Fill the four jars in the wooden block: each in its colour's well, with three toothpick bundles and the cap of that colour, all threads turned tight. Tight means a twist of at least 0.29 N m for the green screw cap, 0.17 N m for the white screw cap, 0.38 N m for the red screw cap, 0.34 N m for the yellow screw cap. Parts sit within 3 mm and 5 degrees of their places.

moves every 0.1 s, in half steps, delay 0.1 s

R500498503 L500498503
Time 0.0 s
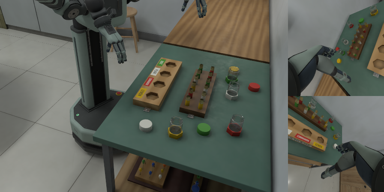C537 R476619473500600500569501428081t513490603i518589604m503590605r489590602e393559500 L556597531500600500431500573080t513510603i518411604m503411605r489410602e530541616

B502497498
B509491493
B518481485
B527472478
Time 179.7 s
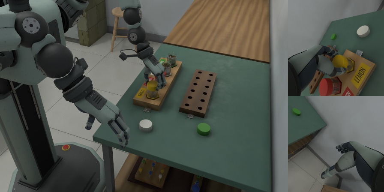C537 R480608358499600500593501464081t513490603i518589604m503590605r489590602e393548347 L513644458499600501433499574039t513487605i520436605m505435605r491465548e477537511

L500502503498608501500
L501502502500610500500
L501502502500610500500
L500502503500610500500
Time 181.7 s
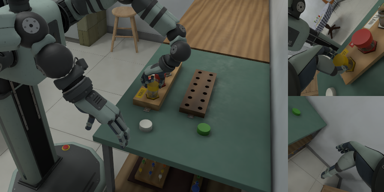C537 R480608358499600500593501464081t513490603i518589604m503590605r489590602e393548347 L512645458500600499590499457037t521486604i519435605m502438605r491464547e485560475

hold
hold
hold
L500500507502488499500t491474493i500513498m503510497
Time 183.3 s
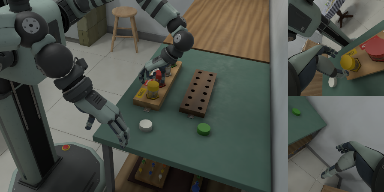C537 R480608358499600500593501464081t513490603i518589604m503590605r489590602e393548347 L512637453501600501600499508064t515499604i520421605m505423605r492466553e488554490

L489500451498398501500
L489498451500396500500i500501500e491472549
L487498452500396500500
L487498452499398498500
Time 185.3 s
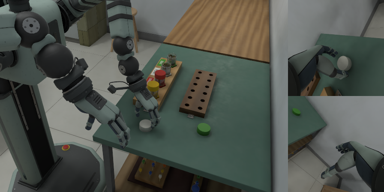C537 R480608358499600500593501464081t513490603i518589604m503590605r489590602e393548347 L505655420500600501426499567063t513499604i520422605m505423605r492466555e477548474

L500508500497500500500t500495500i500505500m500505500
L500516500t499495500i500505500m500505500
L498518501t499495500i500505500m500505500
L498518501t500495500i500505500m500505500
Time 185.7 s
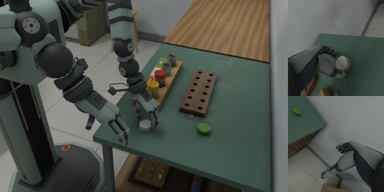C537 R480608358499600500593501464081t513490603i518589604m503590605r489590602e393548347 L506658420500600500426500567052t512493605i520429605m505429605r492466555e478550474

L500514503t500496500i500505500m500505500
L500510503t500496500i500505500m500505500
L500506503t500496500i500505500m500505500
L498504501t500501500i500505500m500502500
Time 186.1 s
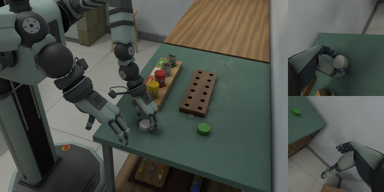C537 R480608358499600500593501464081t513490603i518589604m503590605r489590602e393548347 L506661420500600500426500567043t512490605i520434605m505434605r492466555e479552473

Lt501488499i499505500m500505499
L497502502t502474495i499510498m500510497r500500498
Lt503464489i498515496m500515495
L500492503t503466490r500500498
L500474503t503466489i498518496m500517495r500500498
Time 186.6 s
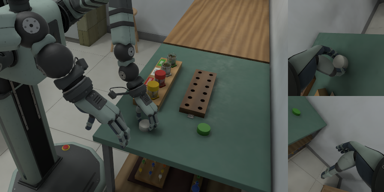C537 R480608358499600500593501464081t513490603i518589604m503590605r489590602e393548347 L505661420500600500426500567039t513487604i520435605m505435605r492466553e479552473

L503452518500490500500r500500498
L511434542500474500500r500500498
L517422567500460500500
L522416581500450500500r500500498
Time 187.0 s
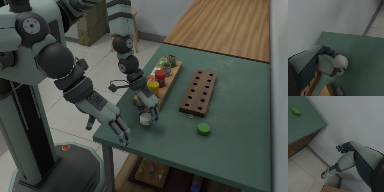C537 R480608358499600500593501464081t513490603i518589604m503590605r489590602e393548347 L507651425500600500418499557039t513487604i520435605m505435605r492466551e474542479

L525420591500442500500
L528428599500438500500
L531446606500432500500r500499498
L534470614500428500500
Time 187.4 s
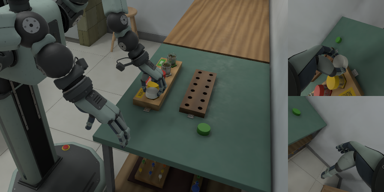C537 R480608358499600500593501464081t513490603i518589604m503590605r489590602e393548347 L513635445500600500402500518039t513487604i520435605m505435605r492466549e466531488

L535488618500424500500
L535498621501422502500
L536504620503422500500r500499499
L535512618502424499500
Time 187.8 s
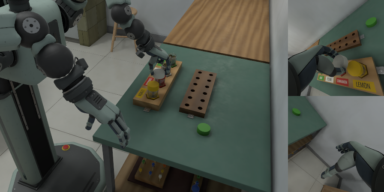C537 R480608358499600500593501464081t513490603i518589604m503590605r489590602e393548347 L520632469499600499407499463039t513487604i520435605m505435605r492465548e468531492

L534518617500426500500e543528521
L533524615500428500500e548534524
L527524597500438500500e541534519
L518516569502456499500
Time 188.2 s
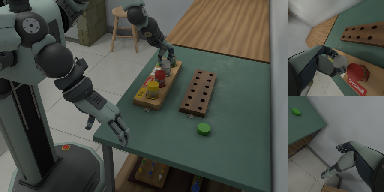C537 R480608358499600500593501464081t513490603i518589604m503590605r489590602e393548347 L527637493500600499439499421039t513487604i520435605m505435605r492464547e476537497

L510508537502476499500
hold
L498500504500498500500
L498498501
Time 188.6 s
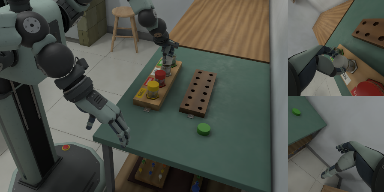C537 R480608358499600500593501464081t513490603i518589604m503590605r489590602e393548347 L529638500500600500452500412039t513487604i520435605m505435605r492464547e478539497

hold
L498500501500498500500
L497502500502490499500
L497504500502480499500
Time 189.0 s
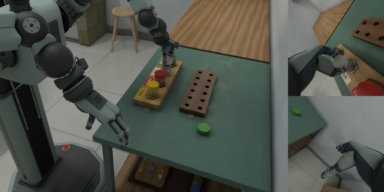C537 R480608358499600500593501464081t513490603i518589604m503590605r489590602e393548347 L529638500500600500454500411039t513487604i520435605m505435605r492464547e478540497

L497506500502468499500
L497508500500456500500
L498506501500448500500
L498504501500444500500
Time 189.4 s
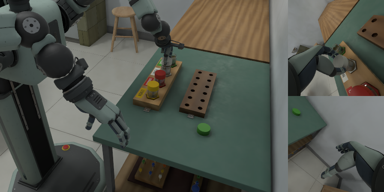C537 R480608358499600500593501464081t513490603i518589604m503590605r489590602e393548347 L529640500500600501478501402039t513487604i520435605m505435605r492464547e482545492

L498504501500442500500
L498506501500446500500
L498508501500456500500
L498508501500470500500
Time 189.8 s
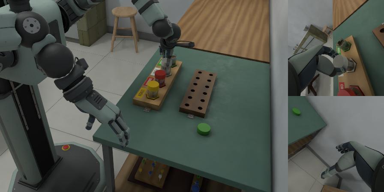C537 R480608358499600500593501464081t513490603i518589604m503590605r489590602e393548347 L529641500500600501522501402039t513487604i520435605m505435605r492464547e486552489

L498508501500486500500
L498508504500514500500
L498506504500550500500
L498502504497580500500
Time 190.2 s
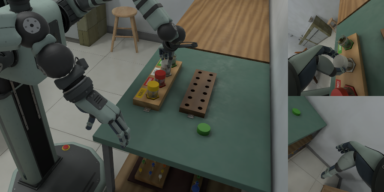C537 R480608358499600500593501464081t513490603i518589604m503590605r489590602e393548347 L529643500500600501519501402039t513487604i520435605m505435605r492464547e486551489

L498502504498600501500
L500502503500610500500
L498502501500612500500
L500502503499610498500
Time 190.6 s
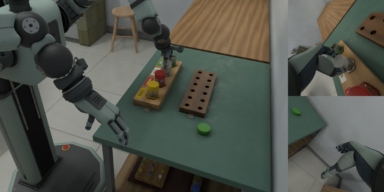C537 R480608358499600500593501464081t513490603i518589604m503590605r489590602e393548347 L529643500500600501449501414039t513487604i520435605m505435605r492464547e479540498

L500502503499610498500
L500504503500608500500
L500504503500606500500e478490598
L498504501498604501500e477492567
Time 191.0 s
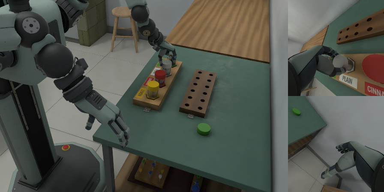C537 R480608358499600500593501464081t513490603i518589604m503590605r489590602e393548347 L529643500500600501403500476039t513487604i520435605m505435605r492464547e474535517

L500504500500604500500e488502551
L501502502500606500500e500520564
L501502502498610501500
L501504502497612500500
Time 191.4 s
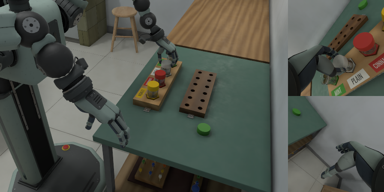C537 R480608358499600500593501464081t513490603i518589604m503590605r489590602e393548347 L529643500500600500413500549039t513487604i520435605m505435605r492464547e472538530

L501504502499614498500
L501502502500614500500
L500502500500612500500e548554497
L500502500500612500500
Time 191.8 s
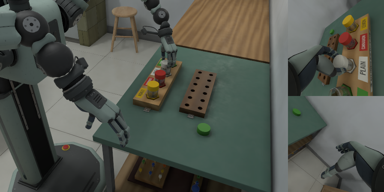C537 R480608358499600500593501464081t513490603i518589604m503590605r489590602e393548347 L529643500500600499476501597039t514487604i520436605m505436605r492464547e480547533

L500502503500612500500
L498502501503614500500
L498502501503614500500t500465489
L498502501503612500500
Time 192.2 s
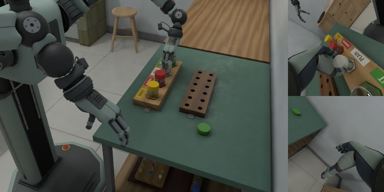C537 R480608358499600500593501464081t513490603i518589604m503590605r489590602e393548347 L529643500500600499554501584039t514487604i520436605m505436605r492464547e490559525

L498504501501612502500
L498504501503608500500
L501502502502598499500
L500502500503580500500
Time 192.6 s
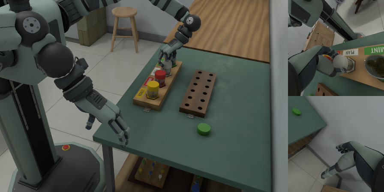C537 R480608358499600500593501464081t513490603i518589604m503590605r489590602e393548347 L529643500499600499598501522039t513487604i520436605m505436605r492464547e495567513

L500502500503546500500
hold
hold
hold
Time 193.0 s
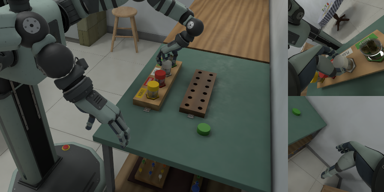C537 R480608358499600500593501464081t513490603i518589604m503590605r489590602e393548347 L529643500499600499600501493039t513487604i520436605m505436605r492464547e496568509

Lt501477495i499512498m500511497
L501500502t500494500i500503500m500503500
Lt500501500i500499500m500499500
hold
Li499500500
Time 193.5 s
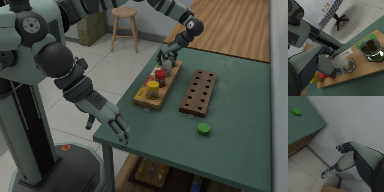C537 R480608358499600500593501464081t513490603i518589604m503590605r489590602e393548347 L529643500499600500600501493043t513489604i521433605m505433605r492464547e496568509

L498500501502494499500t500501500i499500500m500500499
L498500501500466500500t500504500i500497500m500497500
L498500501500434500500t500508500i500493500m500493500r500501503
L498500504500410500500t500506500i500492500m500493500r500502505
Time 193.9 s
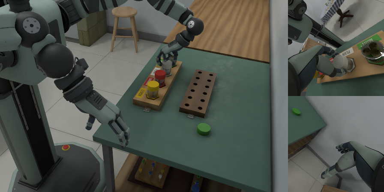C537 R480608358499600500593501464081t513490603i518589604m503590605r489590602e393548347 L530644500499600500598501517050t513493604i520430605m505430605r492464548e495567514

L498498504500398500500t500503500i500496500m500497500r500502506
L497496502500392500500t500499500i499500500r500501505
L497496500500390500500i500502500
L497498500500390500500r500500502e457446549
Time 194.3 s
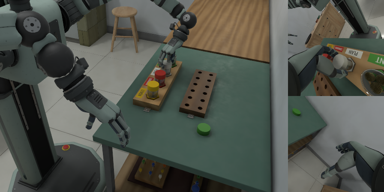C537 R480608358499600500593501464081t513490603i518589604m503590605r489590602e393548347 L530644500499600500558501581055t513495604i520426605m505427605r492466554e490558526

L497498500500392500500
L498498501500392500500
L498498501500392500500
L498500501499392498500
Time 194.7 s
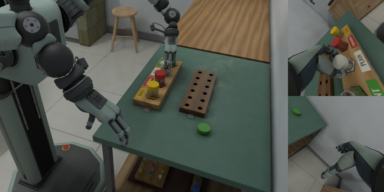C537 R480608358499600500593501464081t513490603i518589604m503590605r489590602e393548347 L529644500499600499483501598055t513494604i520427605m505427605r492466555e479547534

L499498498502390499500
L500498500502390499500
L499498498502392499500
L497498500500396500500
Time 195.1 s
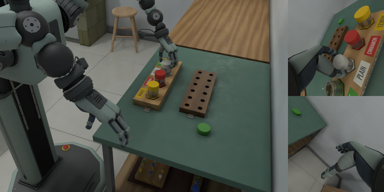C537 R480608358499600500593501464081t513490603i518589604m503590605r489590602e393548347 L529644500500600500417500556054t513494604i520427605m505427605r492466555e472538531

L500498500499402498500e501476430
L500498500499406498500
L498498501500408500500
L498498501500404500500
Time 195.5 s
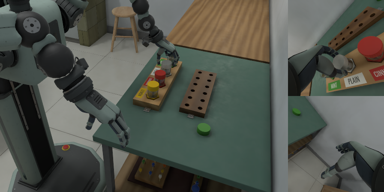C537 R480608358499600500593501464081t513490603i518589604m503590605r489590602e393548347 L529643501500600500400500491054t513494604i520427605m505427605r492466555e473534512

L498500501500398500500
L500500500500392500500
L498498501500388500500
L500498503502388499500
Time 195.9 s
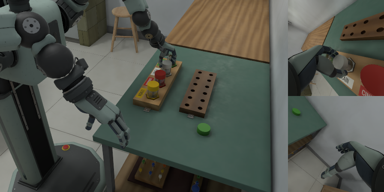C537 R480608358499600500593501464081t513490603i518589604m503590605r489590602e393548347 L529643500500600500434500425054t513494604i520427605m505427605r492466555e475538491

L500500503502388499500
L498500501500394500500
L498500501498404501500
L497500502498426501500
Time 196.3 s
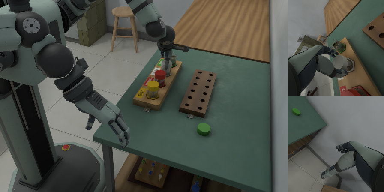C537 R480608358499600500593501464081t513490603i518589604m503590605r489590602e393548347 L530643500500600501505501400054t513494604i520427605m505427605r492466555e482548484

L497500502500462500500
L497498502500488500500
hold
hold
